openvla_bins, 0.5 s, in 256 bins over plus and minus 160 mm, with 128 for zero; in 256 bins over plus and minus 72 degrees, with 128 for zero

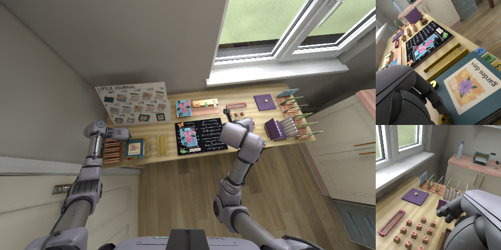R 234 -10 618, -7 -6 100, 98 -16 6, 96, tips 15 -12 123, 26 105 124, 5 106 125, -16 106 122, -40 102 103. L -406 102 857, 0 36 93, -99 13 -5, 4, tips 15 -33 124, 21 -59 125, 5 -45 62, -12 -43 56, -28 -40 51. Base. Camera 1722, 0 -37 -93

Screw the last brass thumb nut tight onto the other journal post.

128 128 128 128 128 128 255 128 128 128 128 128 128 128 128 128 128 128 128 128 128 128 130 129 128 128 155 197 0 128 128 128 128 128 128 128 128 128 128 128 128 128 128 128 128 128 128
